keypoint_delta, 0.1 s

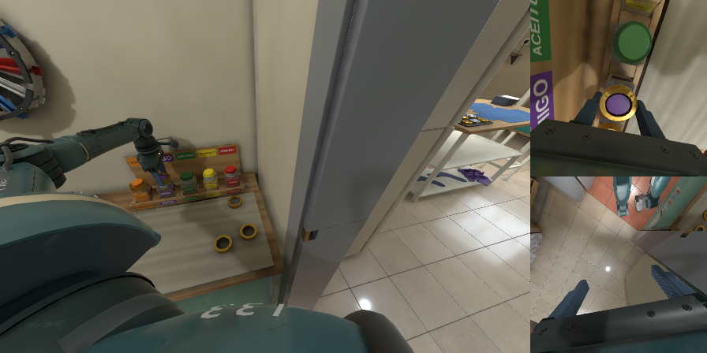R 354 101 86, 0 100 0, -88 0 48, 110. L -408 459 536, -1 100 -1, 24 -1 -97, 58. Base. Head 29 40. Camera 1391, 0 64 76, 100 0 0

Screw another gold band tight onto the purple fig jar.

R500500500 L499489500498500509502500491
